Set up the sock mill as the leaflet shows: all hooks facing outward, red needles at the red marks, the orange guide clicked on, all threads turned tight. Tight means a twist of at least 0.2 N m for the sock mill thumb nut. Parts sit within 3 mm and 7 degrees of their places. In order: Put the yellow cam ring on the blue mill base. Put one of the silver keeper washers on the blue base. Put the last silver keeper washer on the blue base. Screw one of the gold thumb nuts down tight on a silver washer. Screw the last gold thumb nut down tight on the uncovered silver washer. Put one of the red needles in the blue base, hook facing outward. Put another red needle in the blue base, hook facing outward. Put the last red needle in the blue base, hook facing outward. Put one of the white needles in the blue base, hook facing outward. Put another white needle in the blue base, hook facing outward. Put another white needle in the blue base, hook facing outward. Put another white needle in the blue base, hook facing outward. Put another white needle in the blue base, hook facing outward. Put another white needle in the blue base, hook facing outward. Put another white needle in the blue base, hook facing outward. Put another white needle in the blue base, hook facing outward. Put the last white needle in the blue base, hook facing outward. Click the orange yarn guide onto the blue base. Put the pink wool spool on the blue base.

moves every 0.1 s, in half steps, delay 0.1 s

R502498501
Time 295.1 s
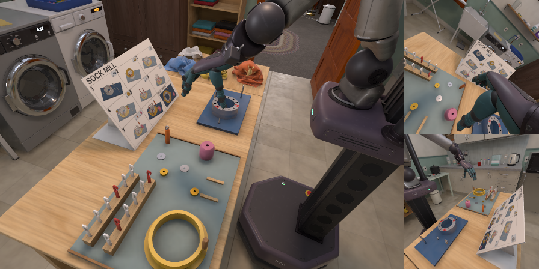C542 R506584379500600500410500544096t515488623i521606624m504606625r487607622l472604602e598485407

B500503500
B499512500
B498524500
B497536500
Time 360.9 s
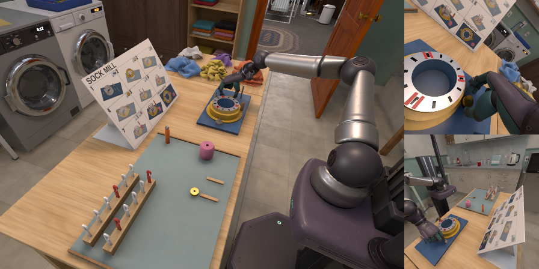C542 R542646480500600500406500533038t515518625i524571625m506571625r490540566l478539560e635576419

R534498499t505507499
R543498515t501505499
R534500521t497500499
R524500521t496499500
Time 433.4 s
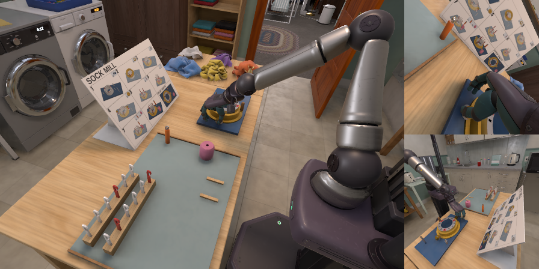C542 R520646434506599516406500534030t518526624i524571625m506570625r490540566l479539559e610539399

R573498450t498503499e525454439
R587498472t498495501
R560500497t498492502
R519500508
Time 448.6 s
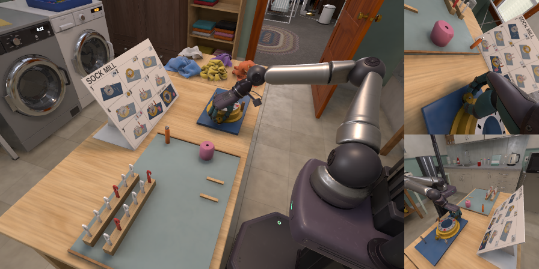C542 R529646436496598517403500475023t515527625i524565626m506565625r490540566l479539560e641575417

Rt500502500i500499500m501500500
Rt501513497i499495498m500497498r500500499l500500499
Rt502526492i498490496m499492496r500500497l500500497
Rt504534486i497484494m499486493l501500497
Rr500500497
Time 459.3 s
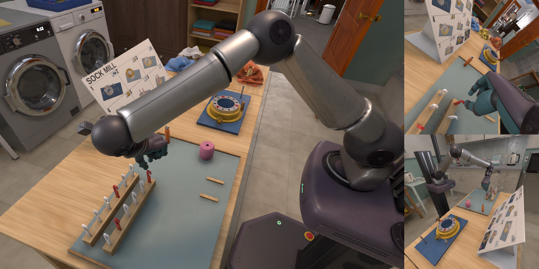C542 R468627353501600500533500594005t515533625i516561625m506544574r490540566l479539559e533539360

R503530499
R503514499
hold
hold
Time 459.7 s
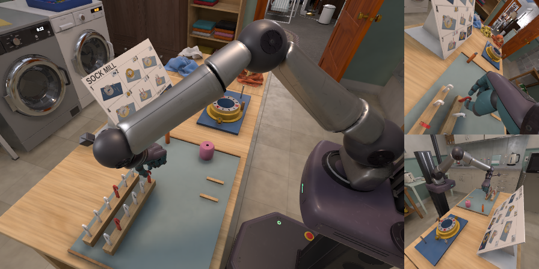C542 R468632352500600500533500594005t515533625i516561625m506544574r490540566l479539559e532540360

hold
hold
hold
R503498502
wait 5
Rt500506500i501495500
R504498501
Rt500506500i501495500
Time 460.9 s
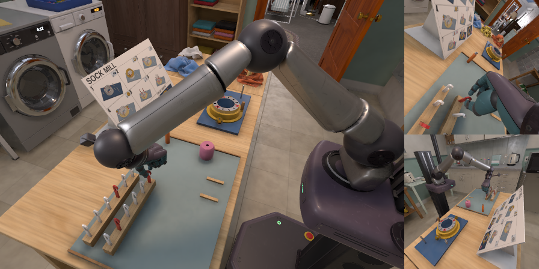C542 R468632353500600500533500595001t515535625i516559626m506544574r490540566l479539559e532540360

Rt500506500i500495500
Rt500505500i500495500
R502494501t500503499i500498499
R502476501t500507497i501493497m500500498r500500498l500500499
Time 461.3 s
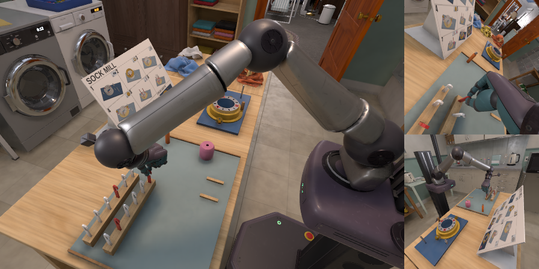C542 R469632353500600500533500595000t515539626i516555627m506544574r490540566l479539559e532540360

R503454502t501511495i502490495m500500497r500500497l500500497e511484505
R510432514502498501500i501493496m500500497e525468512
R521420534502496501500t501513496m500500497r500500497
R539422568500484500500t501510497m500500497r500500497l501501498
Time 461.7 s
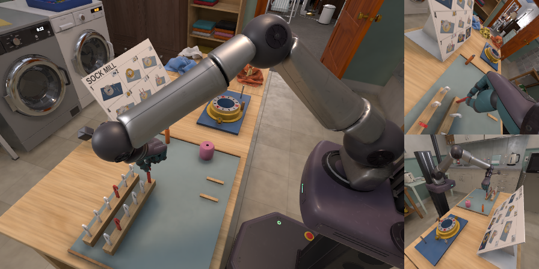C542 R469625354500600500532500595000t515541624i516555625m506544571r490540564l479539557e536535362

R556426599500472500500i502490497m500500497l501501498e587418557
R567438621501456498500m500500497r500500497l501501498e610412566
R572448629503442499500m500500497r500500497l500500498e627414562
R572458629503432499500
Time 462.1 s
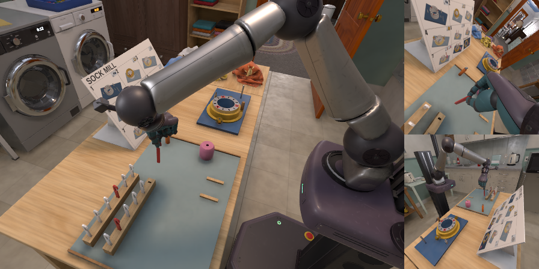C542 R477614368500600500518500598000t515541624i517555626m506544568r490540561l479540555e549524369

R573464627503428499500i501490496m500500497r500501497l500500498
R573468627503426499500
R573472627502426501500e644446516
R573474630502426501500t502509497m500501498r499501499l500501499e637460512
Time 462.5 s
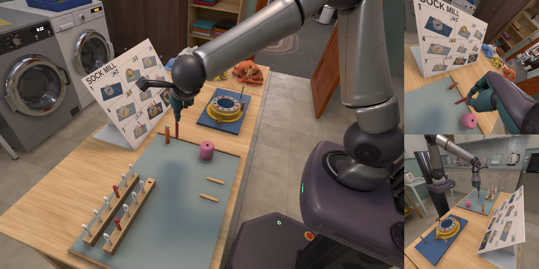C542 R489607390500600502477498597000t515541624i516555626m506544565r490541558l479540552e573510376

R572476629503426502500e626474514
R571480626503428502500e617492527
R569482622501430503500r500501499l500501499e616516557
R568484624501430503500e630552601
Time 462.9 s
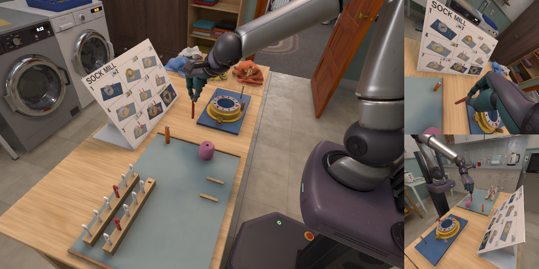C542 R503603414499600502433498574000t515541624i516555625m506545563r490542557l478541551e600506381

R567484626502430504500e650598639
R569486629502430504500
R572488632501430506500
R574492633501430506500
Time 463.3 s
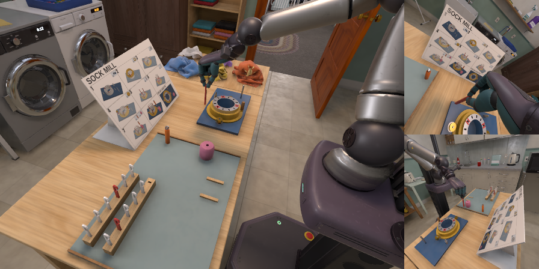C542 R514601435497600502409497541000t515541624i516555625m506545563r490542556l478542551e626526405

R576500634502430504500e573686598
R574510633501438503500e532660573
R573524630502450501500e502626554
R560540607500466500500e491592535
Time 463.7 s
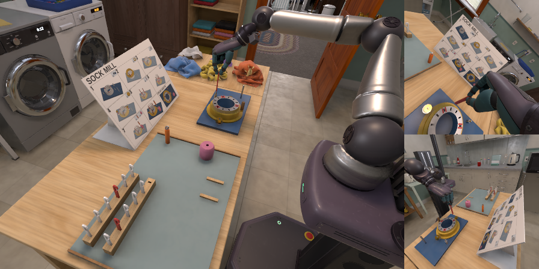C542 R527601459494600500400494503000t515541624i516555625m506545563r490542556l478542551e635555420

R542554573
R523562537500492500500
R510562517
R503546502
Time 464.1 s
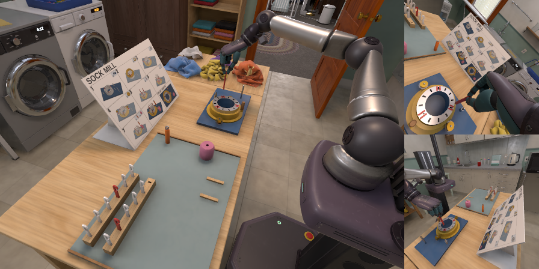C542 R534610471494600499401494492000t515541624i516555625m506545563r490542556l478542551e634565423

R501526498
hold
hold
hold
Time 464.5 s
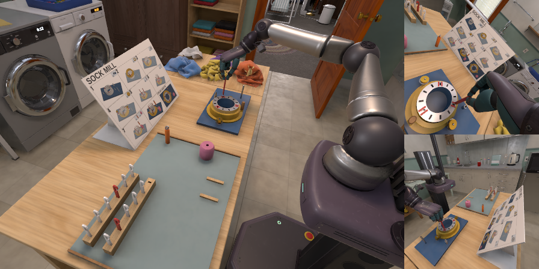C542 R534615472494600499401494491000t515541624i516555625m506545563r490542556l478542551e634566423

hold
hold
hold
R498498496
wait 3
R502498497
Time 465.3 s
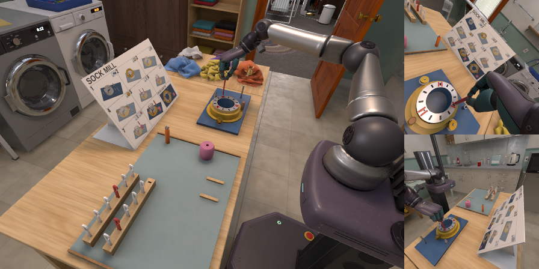C542 R534615472494600499401494492000t515541624i516555625m506545563r490542556l478542551e634566423

hold
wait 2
R501504498501498498500
R502508497
R502510497501498498500
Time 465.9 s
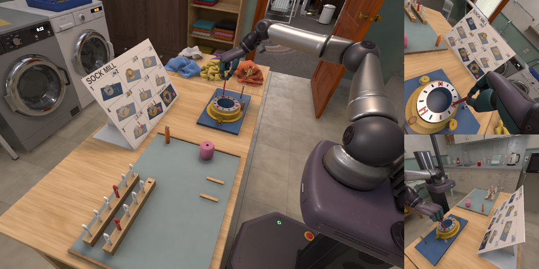C542 R534616472495600499401495491000t515541624i516555625m506545563r490542556l478542551e634566423

R502506497501498498500
hold
R501500498
hold
hold
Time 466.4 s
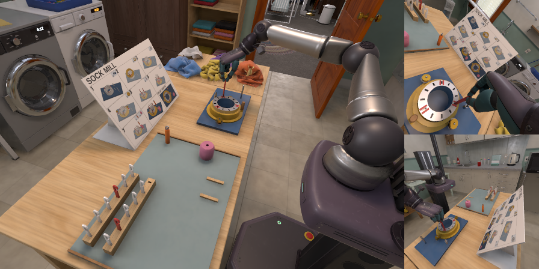C542 R535617472495600500401495490000t515541624i516555625m506545563r490542556l478542551e633566423

R501500498500504500500
R502500497500510500500
R502502497500512500500
R502504497
R501506498
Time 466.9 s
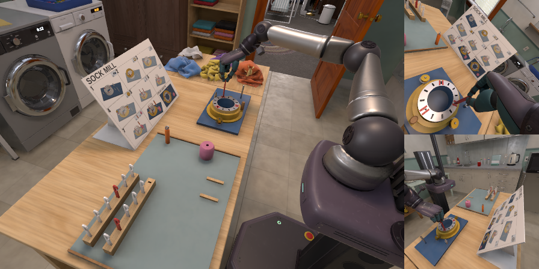C542 R535618471496600500400496495000t515541624i516555625m506545563r490542556l478542551e635565423

R501510498
R501512498e504514501
R501512496
R499512497
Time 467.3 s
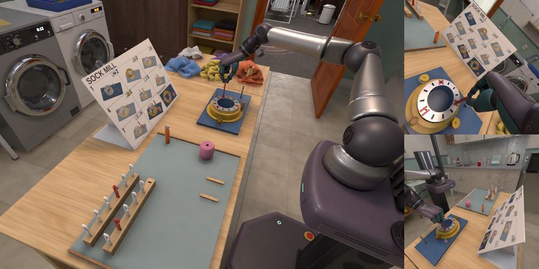C542 R535620472495600500400495496000t515541624i516555625m506545563r490542556l478542551e635567423

R499510497
R501512498
R501512498
R501514498
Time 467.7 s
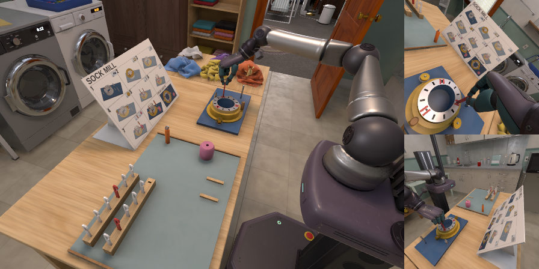C542 R535622471495600500400495496000t515541624i516555625m506545563r490542556l478542551e635568423

R501512498
R499512497
R501512496
hold
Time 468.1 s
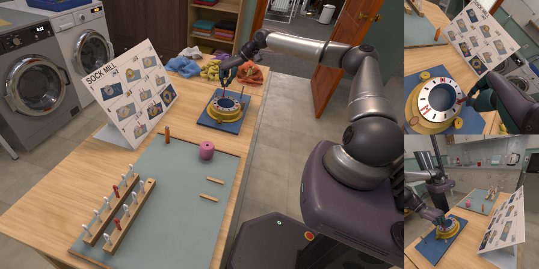C542 R535625472495600500400495496000t515541624i516555625m506545563r490542556l478542551e635569423

R501504498
R501500498
hold
hold
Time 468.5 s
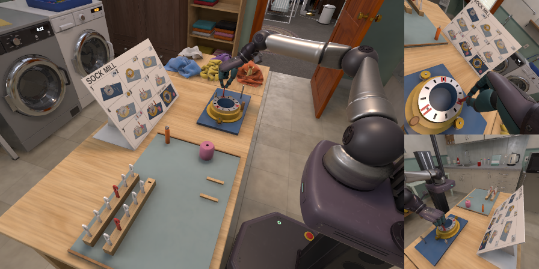C542 R535626471495600500400495496000t515541624i516555625m506545563r490542556l478542551e635570423

R501496498t501505499i501494498
Rt500501500i500499500
R501494498t500498500i500502500
R501490498t500497500i499504500
R499472497t500493499i499506499m500500502r500499502l500499501
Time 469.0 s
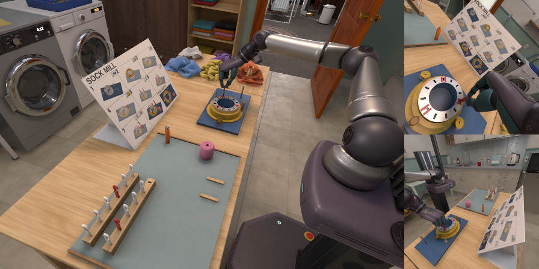C542 R535626472495600500400495496000t515539625i516556626m506545563r490542556l478542551e635569423

R499452494m500501504r500497503
R492436483i499503500m500500505r500499506l501498505
R480432465502498501500t500498500i500501500m500498507r500499504l500499503e497464493
R456440429500494500500r500500503l501498506e492466494
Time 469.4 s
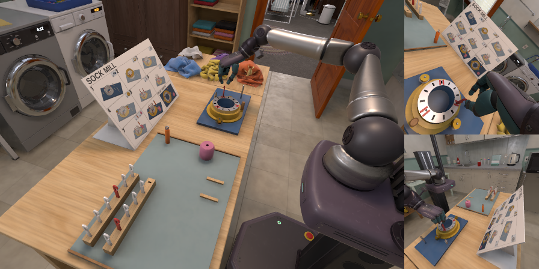C542 R534617470495600500400495496006t515533624i515562625m506545568r490540560l478540554e635564422

R436450396500486500500i500499500r500500502
R421466371501478498500m500500502r500500502l501499504
R415476362501470498500m500500502r500500502
R412484360501464498500m500500502r500500502e442486511
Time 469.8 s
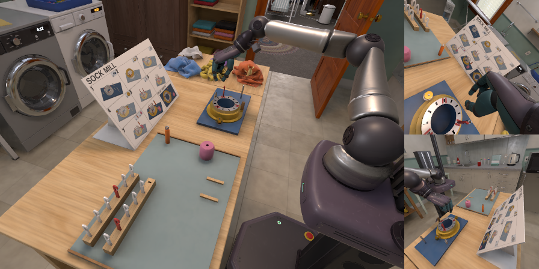C542 R522610453496600500401496487005t515532624i515561625m506543572r490540563l479539558e630557422

R412490360498460499500r500500502e432498514
R412494360498458499500r500500502e422502515
R415496359498458499500e413502513
R415498359500458500500e403506511
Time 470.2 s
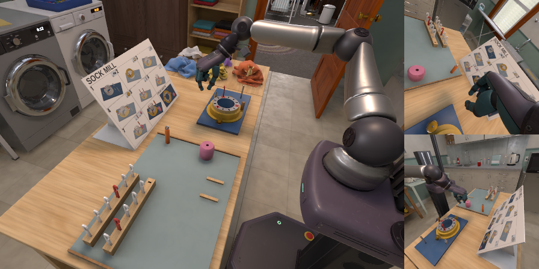C542 R509608432497600499406497467005t515532624i515561625m506543574r490540565l479539559e621557424

R415502359501458498500e396508507
R415504359501458498500
R413506361501458498500
R413510361500458500500
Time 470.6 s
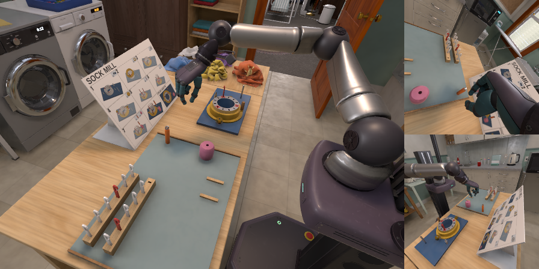C542 R493609408498600499417498444005t515532624i515561625m506543574r490540566l479539559e603558426

R413512361502456501500e369522479
R415514362500456500500e364528468
R415516362500458500500e362530457
R415520362500458500500e360528443
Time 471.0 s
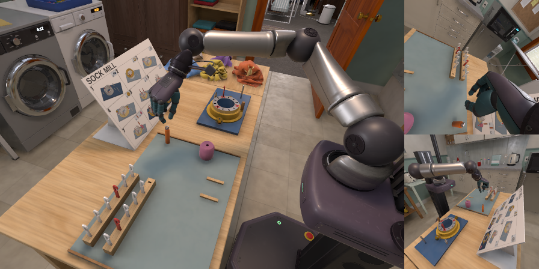C542 R475611382499600499437499422005t515532624i515561625m506543574r490540566l479539559e574561420

R416522360502460501500e359530430
R415528362503462499500e363532416
R417534363502466501500e370536406
R419542370502474501500e385538402
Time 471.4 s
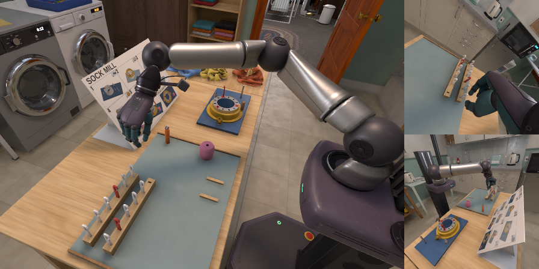C542 R460615358500600500457500410005t515532624i515561625m506543574r490540566l479539559e550567407

R429550384502482501500
R450556417
R472560452
R491556482499500502500
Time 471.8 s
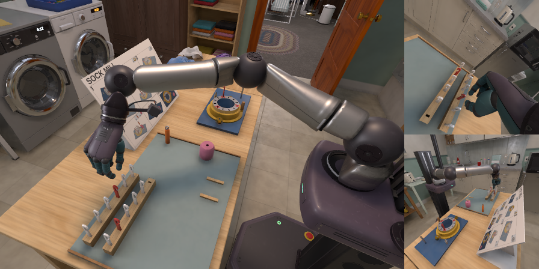C542 R448624340501600501467501406005t515532624i515561625m506543574r490540566l479539559e537573394

R499548494
R501530498
R503514499
hold
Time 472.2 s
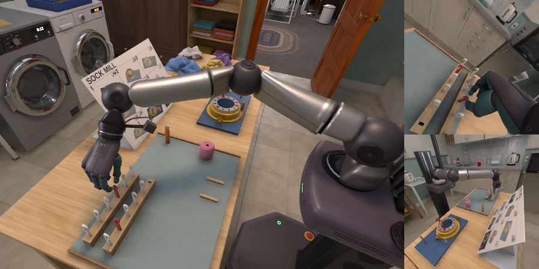C542 R447632338500600500467500406005t515532624i515561625m506543574r490540566l479539559e536576394

hold
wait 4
R503498502
hold
hold
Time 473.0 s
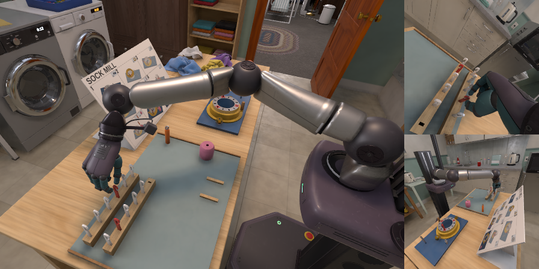C542 R447633339500600500467500406005t515532624i515561625m506543574r490540566l479539559e536576394

R503498502
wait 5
R504498498t500504500i500496500
hold
R504496498t500504500i500495500
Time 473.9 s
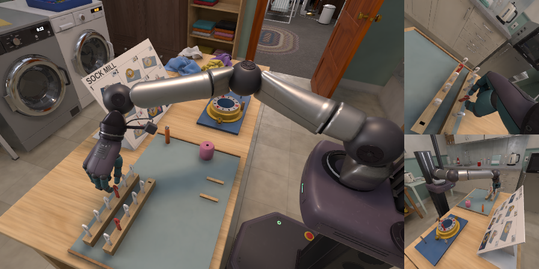C542 R447633339500600500467500406003t515534624i516559626m506543574r490540566l479539559e536576395

Rt500504500i500495500
Rt500504500i500495500
Ri501495500
Rt501500500i500498499
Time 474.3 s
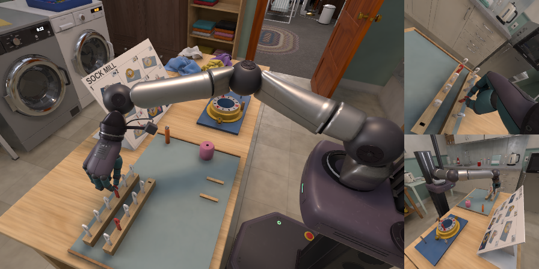C542 R447632338500600500467500406000t515538624i516555626m506543574r490540566l479539559e536576395

R502496501t501505498i501494497m500500499r500500499
R502478501t501509497i502490496m500500497r500500497l500500497
R503454502t501511496i501494497l501500497e501484498
R505424503t501515496i501492497m500500497r500500497e506468499
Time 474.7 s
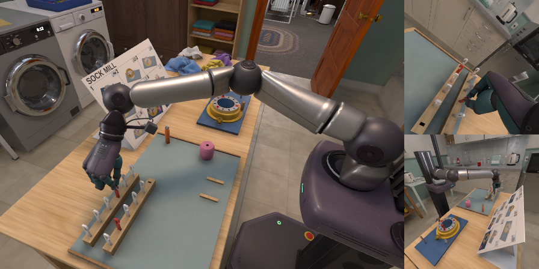C542 R447632338500600500467500406000t515536625i517551625m506543573r490540565l479539559e536575394

R509400508500504500500t501514496m500500497r500500497l501501497e509456501
R515380520500514500500m500500497e524438514
R527368535500524500500m500500497r500500497e546424529
R543372558499538502500m500500497r500500497l500500498e570416550
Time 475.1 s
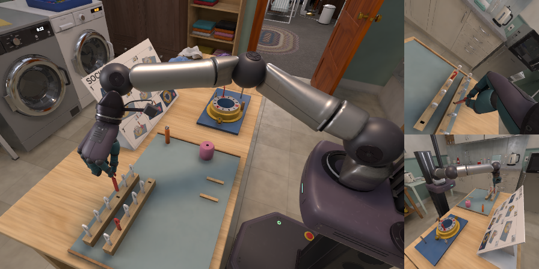C542 R449613340500600500463500407000t514537625i517550625m506543568r490540561l479540554e541564397

R556384574497550501500e594414562
R566404588497560501500t502514496m500500497r500501497l500500498e615414566
R572424597497564501500e627416558
R576442605499568502500e637418548
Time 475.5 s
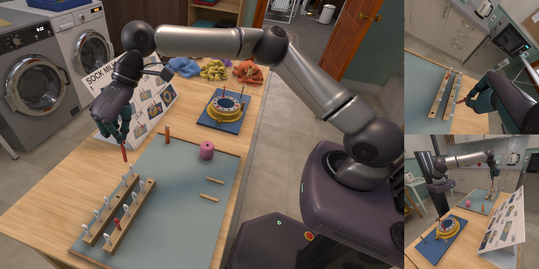C542 R458594353499600499437499423000t514537625i517550625m506543565r491540558l479540552e559549407

R580454610499568502500m500501498r499501499l500501499e640420533
R582466614499568502500e640422518
R582476614497568501500e637424502
R584484615500568500500t503514496i501493498m500501499r500502499l500501500e631426485
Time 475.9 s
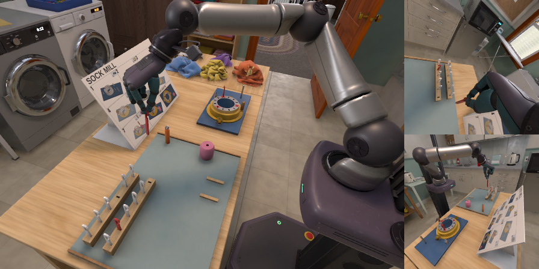C542 R472586372497600499411497454000t514537625i517550625m506544563r490541557l479541551e584535411

R584490615500568500500e624428471
R584498615500568500500e613430459
R582504617499568502500e599432447
R582510617501568503500e584436437
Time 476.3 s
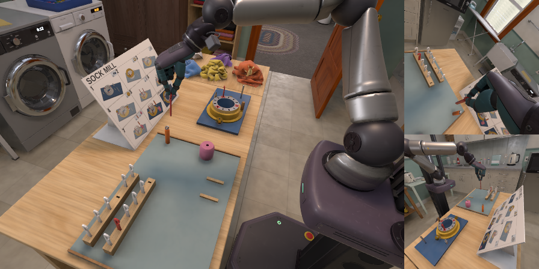C542 R486585392497600500400497494000t515538625i516552626m506545562r490543556l478542551e605523405

R582514614502568501500e567438427
R582518614502570501500e549442422
R582522614502570501500e530444421
R582526614502568501500
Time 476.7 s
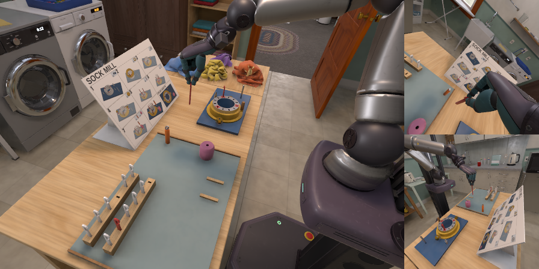C542 R500588412496600501406496535000t515538625i516552626m506545562r490543556l478542551e614513392

R581532611502568501500
R581538611502564501500
R582546614502558501500e480482472
R580556613503546499500e484500501
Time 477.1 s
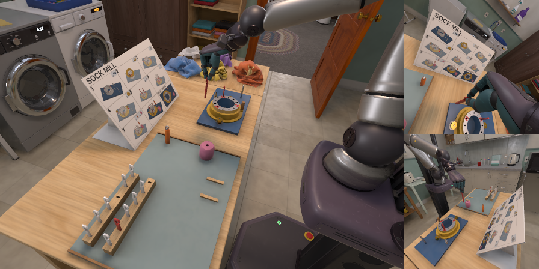C542 R514594432496600503428495569000t515538625i516552626m506545562r490543556l478542551e613506383

R574568604503534499500e489512524
R555574576e484516530
R534576545500510500500e477516530
R516568518e470512523
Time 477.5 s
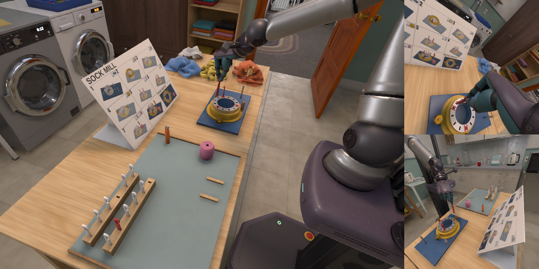C542 R526606449497600505442494581000t515538625i516552626m506545562r490543556l478542551e610509388

R507558505e470510516
R503536499e477506509
Re488502504
hold
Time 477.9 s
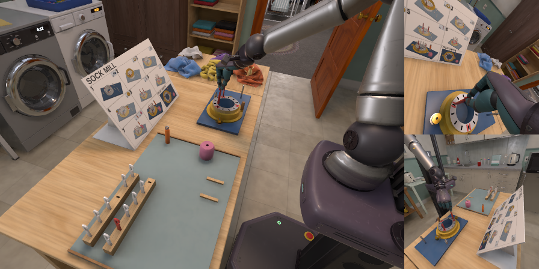C542 R527615450497600504443495582000t515538625i516552626m506545562r490543556l478542551e606510390

hold
hold
hold
Rt503513496
R501498498
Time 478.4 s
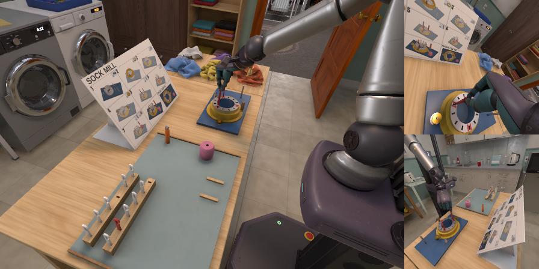C542 R527615450497600504443494582000t515538625i516552626m506545562r490543556l478542551e606510390

hold
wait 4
R501500498502500501500
hold
hold
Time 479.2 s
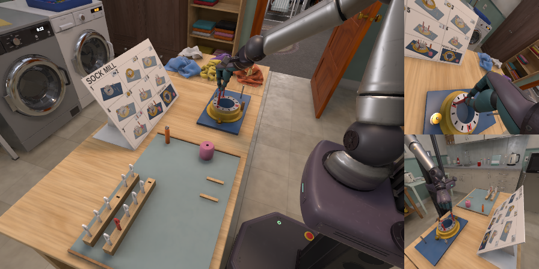C542 R527615450496600505443494582000t515539625i516552626m506545562r490543556l478542551e605510390

hold
hold
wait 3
R498504499497506498500
R497508501495512497500
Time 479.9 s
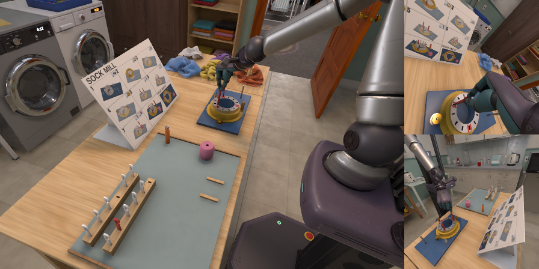C542 R527616450496600505443494582000t515539625i516552626m506545562r490543556l478542551e605510390

R497510501
hold
R503502499498502499500
hold
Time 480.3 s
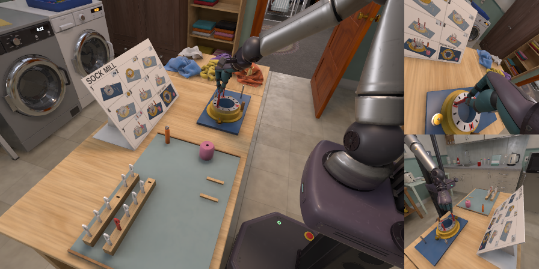C542 R527617450498600503447496585000t515539625i516552626m506545562r490543556l478542551e604511391

hold
hold
hold
R499500497500498500500
R499502497500496500500
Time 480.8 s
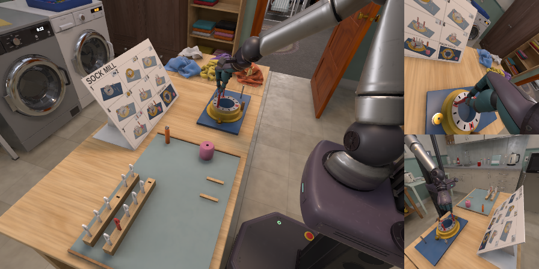C542 R527617450498600502447497585000t515539625i516552626m506545562r490543556l478542551e604511391

R501504498
R501504498
R503508499
R502510497
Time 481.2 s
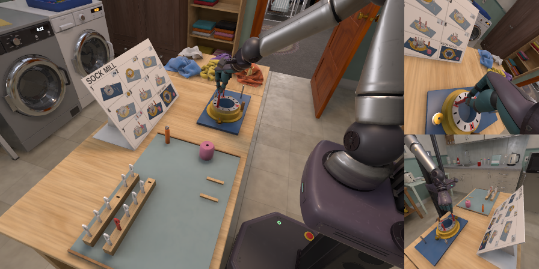C542 R527618450498600502446497584000t515539625i516552626m506545562r490543556l478542551e604512392

R502514497
R502514497
R501514498e499508509
R501512498e499508509
